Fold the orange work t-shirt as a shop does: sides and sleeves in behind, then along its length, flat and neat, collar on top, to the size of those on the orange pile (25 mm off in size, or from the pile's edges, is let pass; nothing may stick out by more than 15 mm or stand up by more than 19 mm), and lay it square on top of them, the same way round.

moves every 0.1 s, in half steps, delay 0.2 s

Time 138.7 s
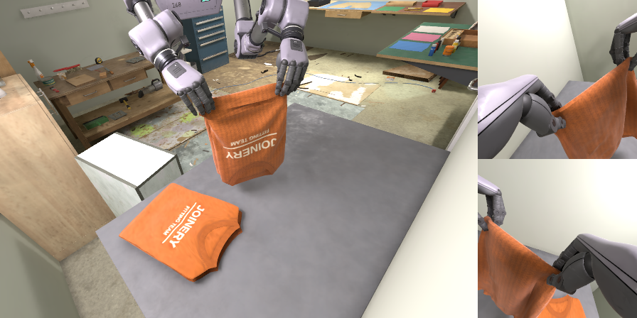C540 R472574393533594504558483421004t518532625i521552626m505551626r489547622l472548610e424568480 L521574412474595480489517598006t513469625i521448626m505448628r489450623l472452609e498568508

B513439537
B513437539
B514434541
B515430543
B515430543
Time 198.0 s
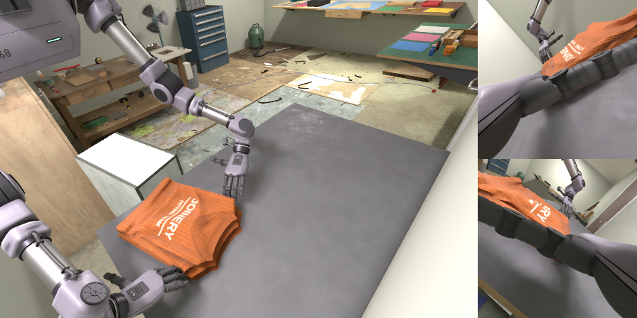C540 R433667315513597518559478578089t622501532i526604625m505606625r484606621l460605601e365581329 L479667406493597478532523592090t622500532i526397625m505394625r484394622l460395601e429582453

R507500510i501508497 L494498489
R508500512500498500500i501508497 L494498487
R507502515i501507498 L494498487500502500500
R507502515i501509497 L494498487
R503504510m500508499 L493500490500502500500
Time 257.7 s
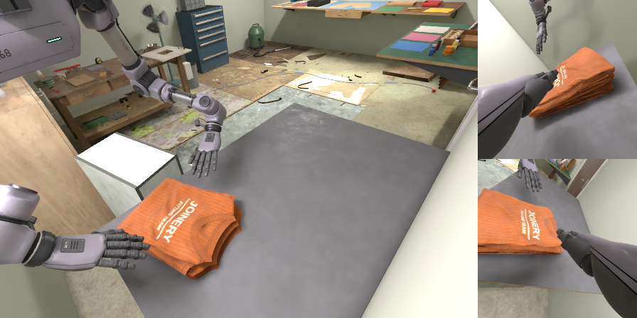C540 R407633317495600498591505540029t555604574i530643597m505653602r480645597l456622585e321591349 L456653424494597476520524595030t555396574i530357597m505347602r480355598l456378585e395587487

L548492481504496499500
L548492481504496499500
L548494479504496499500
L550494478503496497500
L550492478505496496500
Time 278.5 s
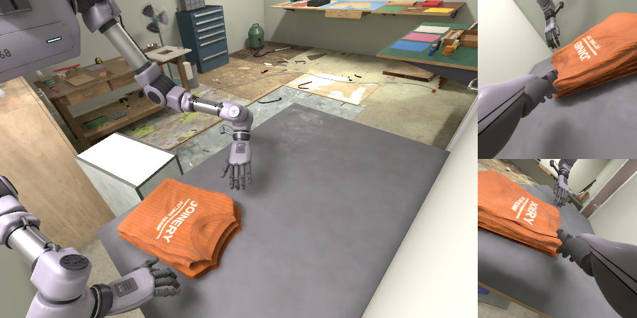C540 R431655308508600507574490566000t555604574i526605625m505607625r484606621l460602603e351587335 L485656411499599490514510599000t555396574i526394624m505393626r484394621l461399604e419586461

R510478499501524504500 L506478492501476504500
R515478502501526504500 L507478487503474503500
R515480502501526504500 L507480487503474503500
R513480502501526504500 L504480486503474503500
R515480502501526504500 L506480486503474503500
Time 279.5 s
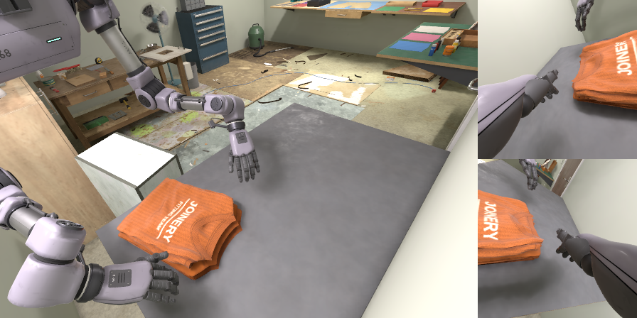C540 R436642307503600506596495526000t555604574i526605625m505607625r484606621l460602603e348590344 L488643407497600493468506594000t555396574i526394624m505393626r484394621l461399604e408590460

R515480500499526504500 L506480486503474503500
R515478500501526504500 L507478487505474503500
R513480500501526504500 L507480487505474503500
R513480502502526506500 L506480486503474503500
R515480502500526506500 L507478487503474503500
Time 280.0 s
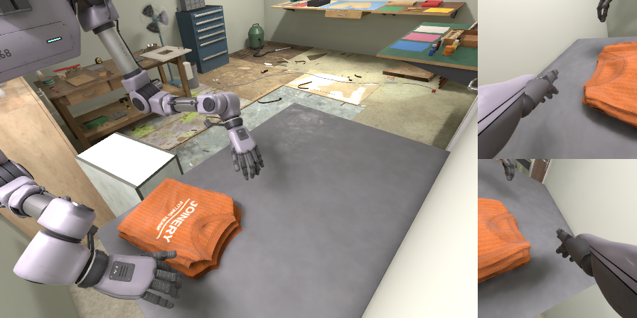C540 R439637308501600507600499502000t555604574i526605625m505607625r484606621l460602603e351590350 L490637404495600496446501584000t555396574i526394624m505393626r484394621l461399604e404590453

R515480502499526504500 L507478487503474503500
R515480500501526504500 L506480486504474505500
R513480500501526504500 L507482487504474505500
R515480500501524504500 L507482487503476503500
R509488501501514504500 L504488492503486501500
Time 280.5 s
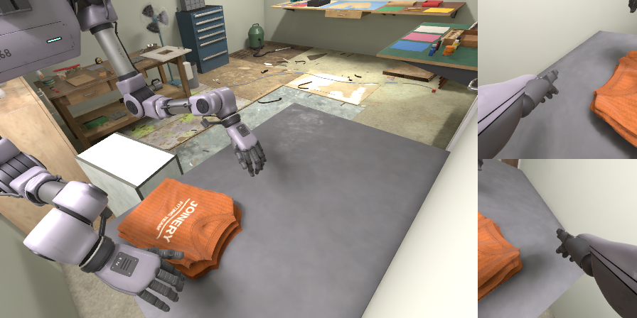C540 R442632308498600508598503480000t555604574i526605625m505607625r484606621l460602603e356590355 L491632401493600497429497570000t555396574i526394624m505393626r484394621l461399604e403590446

R502496499499504503500
hold
hold
hold
hold
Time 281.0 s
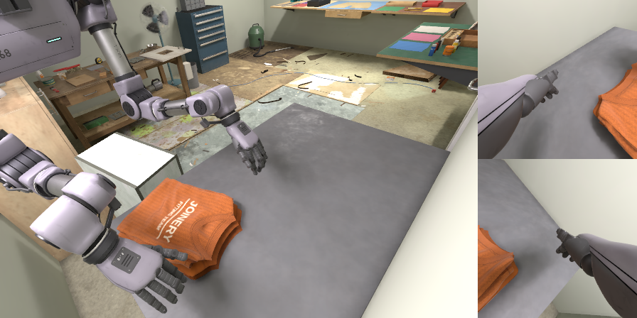C540 R444629308497600508595505469000t555604574i526605625m505607625r484606621l460602603e359589358 L492630399492600497422495562000t555396574i526394624m505393626r484394621l461399604e402589442

R499508509499488498500 L492508502499512498500
R496514514499476496500 L486514502499524496500
R493518517499472496500 L484518503497528497500
R495516516499470496500 L485518500497528497500
R497516516501470496500 L485518500497528497500
R496516514501472496500 L484518501497528499500
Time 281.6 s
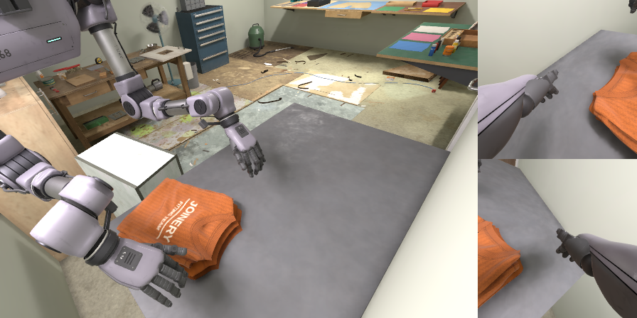C540 R443632311498600507599503485000t555604574i526605625m505607625r484606621l460602603e356590357 L489633399493600497433498574000t555396574i526394624m505393626r484394621l461399604e402590446

R495516516499472496500 L484516503497530499500
R495516516499470496500 L484516503497530497500
R495518516499470498500 L484518503497530497500
R494516514499472498500 L484518501497528497500
R497516516499472496500 L485516500497528497500
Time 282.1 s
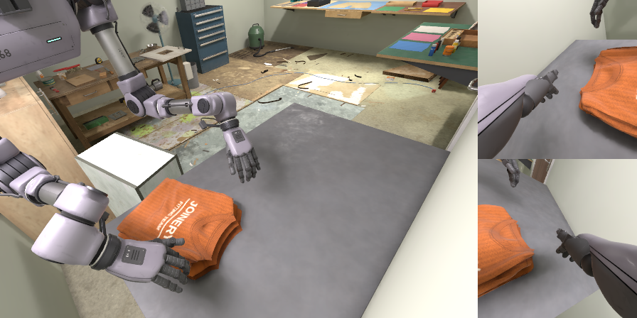C540 R442637315500600506599500513000t555604574i526605625m505607625r484606621l460602603e354590354 L485637400495600497455501589000t555396574i526394624m505393626r484394621l461399604e403591451

R495516516501472496500 L484518503497528499500
R495516516501472496500 L484518501497528499500
R497516516499470496500 L485516500497530497500
R497516516499470496500 L486516502497530497500
R497516516499472496500 L486518502497528497500
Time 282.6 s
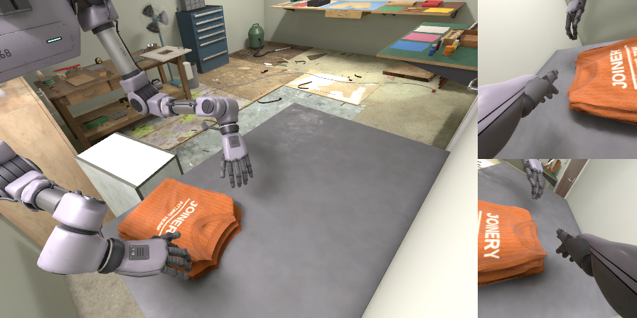C540 R441641319502600505593497535000t555604574i526605625m505607625r484606621l460602603e354590352 L481642400497600496477504597000t555396574i526394624m505393626r484394621l461399604e405590453

R494516514499472496500 L484518501497528497500
R495516516499472496500 L484518501497528499500
R495516516499470496500 L485518500497530499500
R497518516499472498500 L486518502499528496500
R499518509501480497500 L492518500499520498500
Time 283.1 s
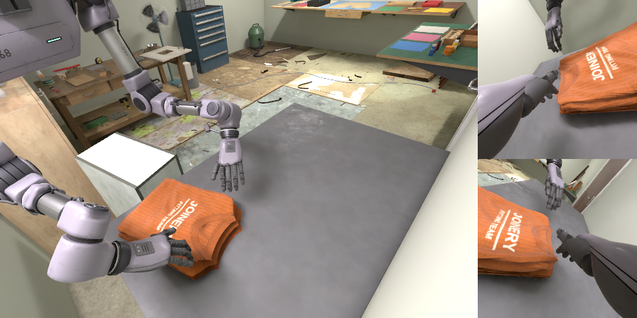C540 R440645324504600504579494561000t555604574i526605625m505607625r484606621l460602603e356589350 L477647400498600494507507600000t555396574i526394624m505393626r484394621l461399604e408590454

R501520502502490499500 L497520497500510500500
R501522497500494500500 L501522496500506500500
R504522499500494500500 L501522497500506500500
R502522499500494500500 L503522497500506500500
R504520499500494500500 L503520497500506500500
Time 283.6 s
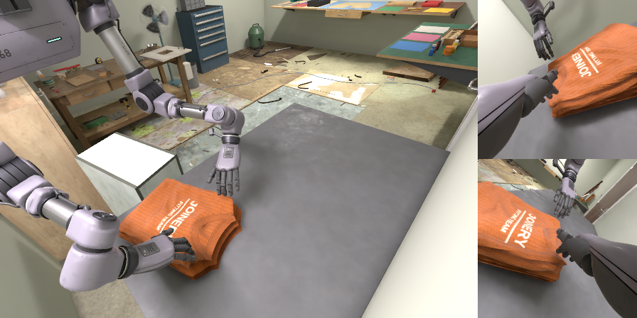C540 R440650325505600505570493571000t555604574i526605625m505607625r484606621l460602603e359588348 L476652400499600493520507598000t555396574i526394624m505393626r484394621l461399604e410589452

R502518499 L499516498
R503516501 L499514498
R501516502 L499512498
R501514502 L499510498
R501514502 L499512498
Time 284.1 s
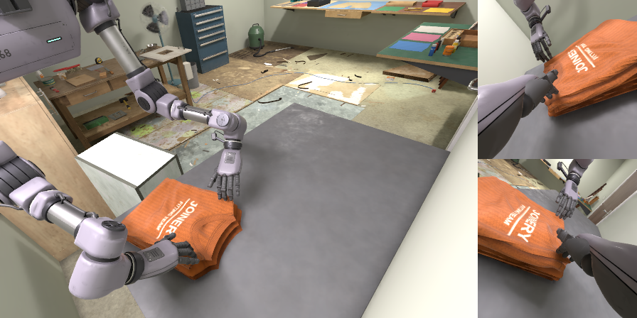C540 R440655325505600505567493574000t555604574i526605625m505607625r484606621l460602603e361587346 L476657399498600493524507597000t555396574i526394624m505393626r484394621l461399604e413588450

R501516502 L497512499
R501516502 L499510498
R501514502 L500510500
R500514500 L500512500
R500514500 L499512498
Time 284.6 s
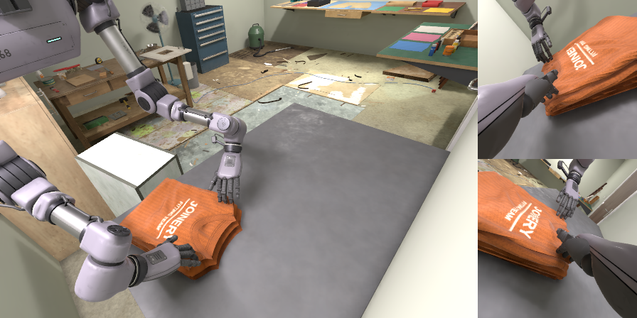C540 R440659325505600505567493574000t555604574i526605625m505607625r484606621l460602603e363587346 L476659399498600493524507597000t555396574i526394624m505393626r484394621l461399604e414588449

R500510500
L498504501
hold
hold
hold
